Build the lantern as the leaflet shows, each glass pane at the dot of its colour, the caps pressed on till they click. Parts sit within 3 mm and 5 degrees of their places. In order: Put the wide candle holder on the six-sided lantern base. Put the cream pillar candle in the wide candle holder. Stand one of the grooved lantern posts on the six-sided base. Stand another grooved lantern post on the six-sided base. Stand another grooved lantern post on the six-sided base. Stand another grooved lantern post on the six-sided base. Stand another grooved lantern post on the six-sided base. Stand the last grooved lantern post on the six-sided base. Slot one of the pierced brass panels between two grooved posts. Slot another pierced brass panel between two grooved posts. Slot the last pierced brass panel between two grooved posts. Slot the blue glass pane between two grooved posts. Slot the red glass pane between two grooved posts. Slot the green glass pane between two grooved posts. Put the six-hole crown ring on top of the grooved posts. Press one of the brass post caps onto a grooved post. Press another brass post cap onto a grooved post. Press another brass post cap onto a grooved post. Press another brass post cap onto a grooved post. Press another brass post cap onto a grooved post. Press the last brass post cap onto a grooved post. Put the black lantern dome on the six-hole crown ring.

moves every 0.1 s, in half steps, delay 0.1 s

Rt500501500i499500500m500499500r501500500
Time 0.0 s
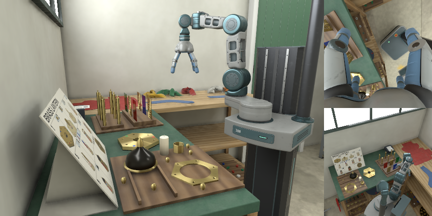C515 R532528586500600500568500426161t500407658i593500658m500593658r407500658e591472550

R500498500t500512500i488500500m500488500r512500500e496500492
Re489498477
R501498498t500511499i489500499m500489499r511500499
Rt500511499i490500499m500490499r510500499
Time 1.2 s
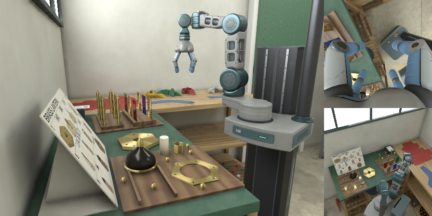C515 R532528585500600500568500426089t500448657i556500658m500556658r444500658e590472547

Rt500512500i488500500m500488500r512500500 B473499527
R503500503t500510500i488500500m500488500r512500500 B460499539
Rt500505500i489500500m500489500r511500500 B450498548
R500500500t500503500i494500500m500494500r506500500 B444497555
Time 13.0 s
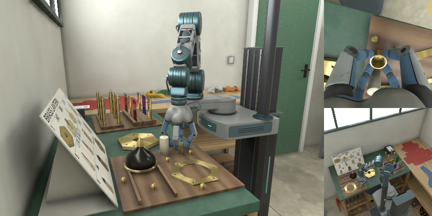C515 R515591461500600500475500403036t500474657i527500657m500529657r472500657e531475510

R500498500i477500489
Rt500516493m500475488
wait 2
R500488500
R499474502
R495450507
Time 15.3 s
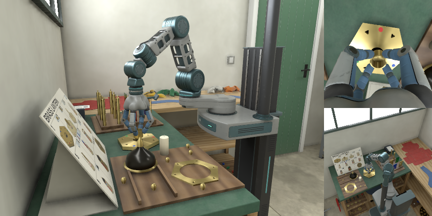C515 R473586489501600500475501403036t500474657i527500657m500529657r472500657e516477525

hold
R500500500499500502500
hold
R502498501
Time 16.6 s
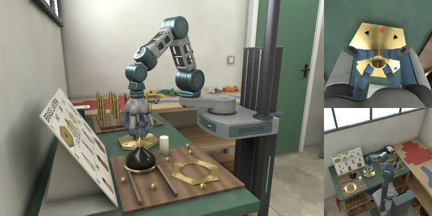C515 R473590489499600500475500403036t500474657i527500657m500529657r472500657e515477525

R500510500
R500512500
R500510500
R500510500
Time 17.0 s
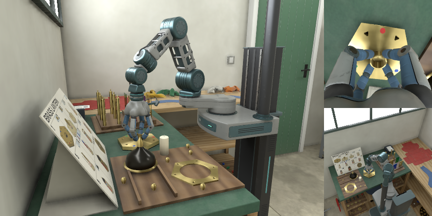C515 R473592489499600500475500403036t500474657i527500657m500529657r472500657e514478524

R500510500i477499489m500474486r524499488
R500500500
Ri476499488m500473486r524499488
R500500500
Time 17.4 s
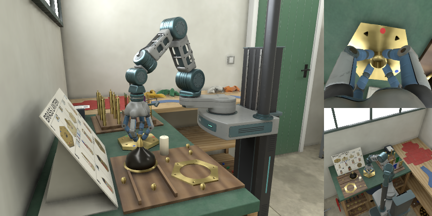C515 R473593489499600500475500403036t500474657i527500657m500529657r472500657e513478523

hold
Ri476499488r524499488
Ri476499488r524499488
Rt500513495i482499492m500479491r519499492
Rt500504499i494500498m500493498r506500498
R500498500t500499500i501500500m500501500r499500500
R500488500t500497500i503500500m500503500r497500500
R501478498t500500499i500500499m500500499r500500499
R506468494t500499499i501500499m500501499r499500499
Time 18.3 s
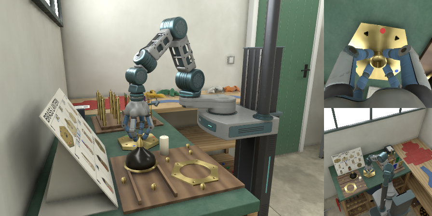C515 R473592489499600500475500403040t500472657i530500657m500531658r470500657e514478524

R514462484t500499500m500499500r500500499
R530454464t500497501i502500501m500501501r499500501
R544448445r499500501
R558452431t500498500m500501500r499500501
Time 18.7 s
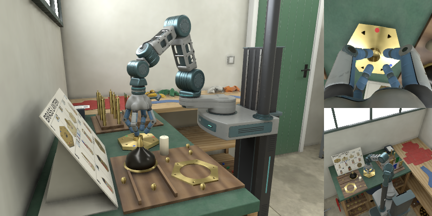C515 R476584485499600500475499403042t500470657i530500656m500531657r470500656e519475525

R562460424501500498500i501500500
R565466421t500499500r499500500
R565470421501498498500
R562476426
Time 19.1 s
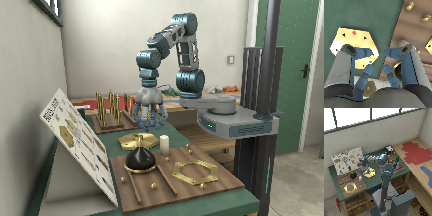C515 R491574468499600500475500403045t500468657i532500657m500532657r469500657e527474519

R554482436501498498500
R538492456501498498500
R522502474
hold
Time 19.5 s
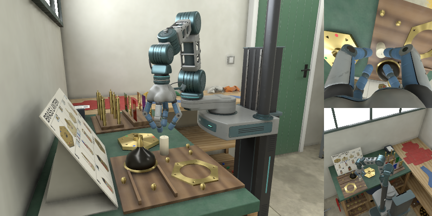C515 R500570457500600501477501403045t500468657i532500657m500532657r468500657e529474514

hold
R500500500
hold
R500502500
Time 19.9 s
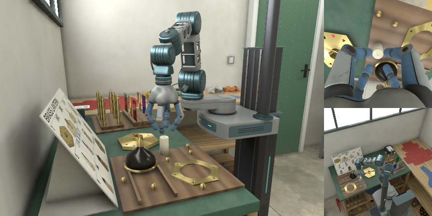C515 R501571455500600500477500403045t500468657i532500657m500532657r468500657e529474513

R499510502500498500500
R499522502
R499540502
R499550502
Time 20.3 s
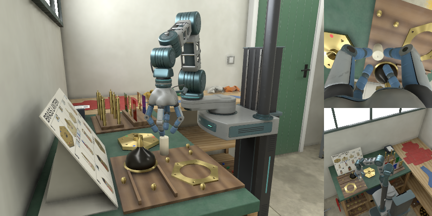C515 R501574455500600500478500403045t500468657i532500657m500532657r468500657e529474512

R500542500
R500528500497500501500t500506500i495500500m500495500r505500500
R502516501t500502500i498500500m500498500r502500500
R499506502t500508497i488500496m500488496r512500496
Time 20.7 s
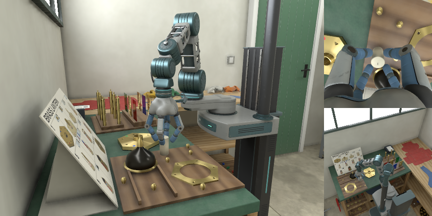C515 R501582455500600500478500403040t500471657i530500657m500530657r470500657e527475508

Rt500505500i496500500m500496500r504500500
R500500500t500503501m500497501r503500501
Rt500499500i498500500m500498500r502500500
Rt500507496i486500494m500485493r514500493
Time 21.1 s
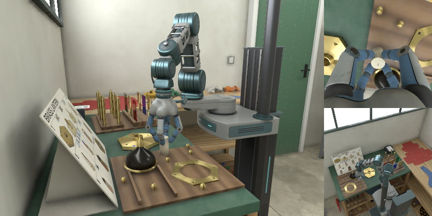C515 R501583455500600499478499403032t500475657i526500657m500526657r474500657e527476508

R500500500t500515492i476500487m500475486r524500486
R499492502t500516491i475500485m500474485r526500485
R496484505t500515492i475500486
R485474518t500514493
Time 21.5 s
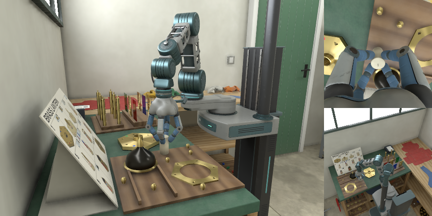C515 R501582456500600500478499403028t500477655i523500655m500523656r477500656e527475509

R472468533
R455464550
R444464565
R436470575
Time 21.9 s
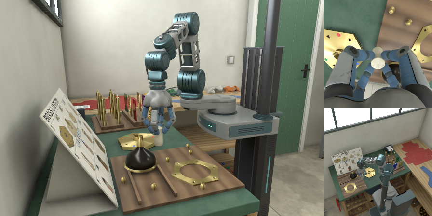C515 R492574466500600499478499403028t500476655i523500656m500523656r477500656e527474519

R433480578
R433492578
R436500575
R449506563
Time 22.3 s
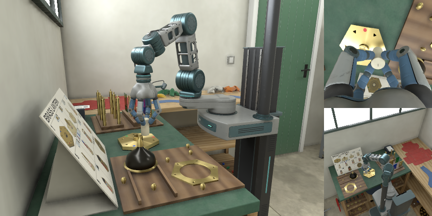C515 R480572480500600499478499403028t500476655i523500656m500523656r477500656e525473526

R460510548
R478512526
R490512511
hold
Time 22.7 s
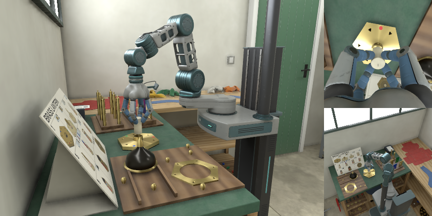C515 R473574489500600499478499403028t500476655i523500656m500523656r477500656e521474529

R500502500
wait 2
R500502500
R500508500498500499500
R500510500
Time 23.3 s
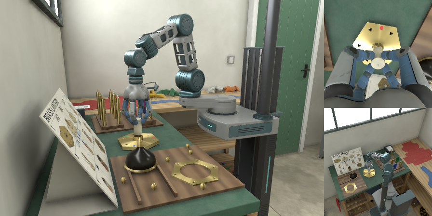C515 R473575489500600500478500403028t500476655i523500656m500523656r477500656e521474529

R500510500498500499500
R502512501
R502512501
R500512500
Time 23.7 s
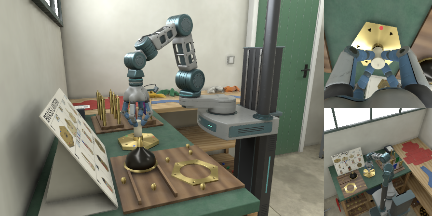C515 R473578489500600498478499403028t500476655i523500656m500523656r477500656e520475529

R500510500
R500510500
R500510500
R500512500
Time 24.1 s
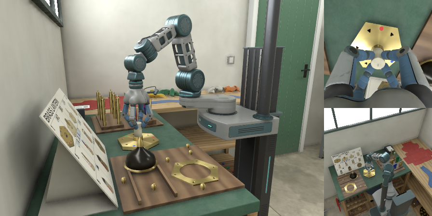C515 R473580489500600498478499403028t500476655i523500656m500523656r477500656e519475528

R500512500
R500512500
R500510500
R500510500
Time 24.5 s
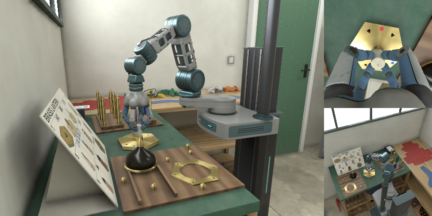C515 R473582489500600498478499403028t500476655i523500656m500523656r477500656e518475527

R500510500t500513494
R500512500
R500512500
R500500500
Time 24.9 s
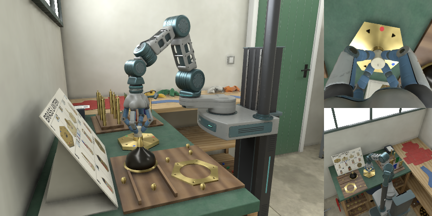C515 R473584489500600498478498403028t500476655i523500655m500523656r477500655e517476526

hold
hold
hold
hold
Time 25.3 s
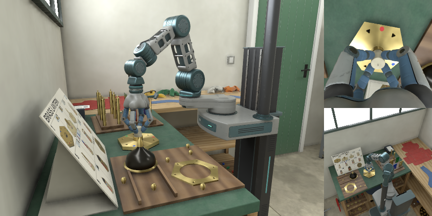C515 R473584489500600498478498403028t500476655i523500655m500523656r477500655e517476526

hold
Rt500511495i479500488m500479488r521500489
R500496500t500505498i491500496m500491496r509500496
R500486500t500499500i501500500m500501500r499500500
R500476500t500498500i502500500m500502500r498500500
R499468502t500498500
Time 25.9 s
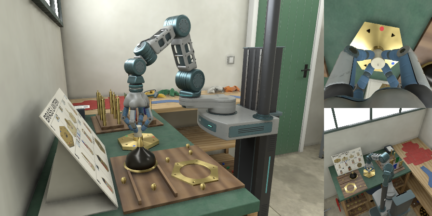C515 R473582489500600498478499403031t500475656i525500656m500525656r475500656e518476527

R495466507t500499501i499500500m500498500r501500500
R486460523t500507498i487500495m500486495r513500495
R477456541t500515494i477500489m500476489r524500489
R466448562t500517492i474500486m500475486r526500486
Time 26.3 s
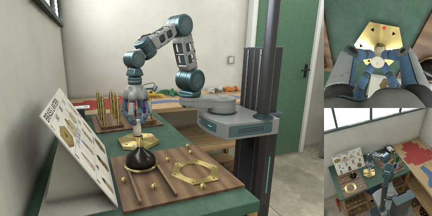C515 R471574492500600498478498403029t500475656i524500656m500523656r476500656e521474530

R457442576t500515492
R453440581503500499500
R453440581
R451440580502498501500
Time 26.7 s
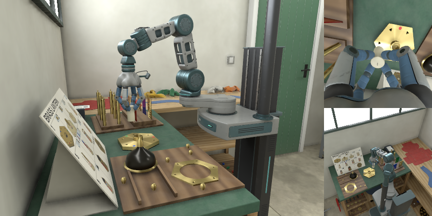C515 R462562508501600499478499402028t500476655i524500655m500522656r477500655e522473539

R452442583
R448452588
R446466589503500499500
R449480586
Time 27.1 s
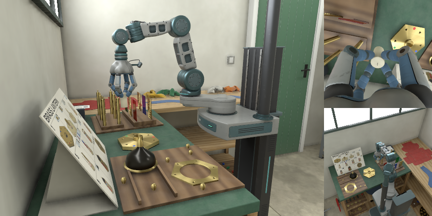C515 R451551526500600499479499402028t500476655i524500655m500522656r477500655e520474545

R455492575
R469500553501500503500
R483506530
R494506513
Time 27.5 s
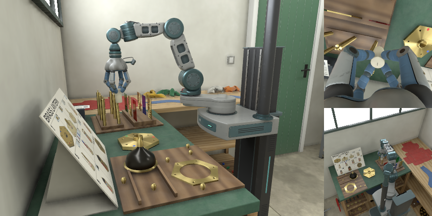C515 R443549540501600500479500402028t500476655i523500655m500522655r477500655e514476549

hold
hold
hold
R501502496
R508502488
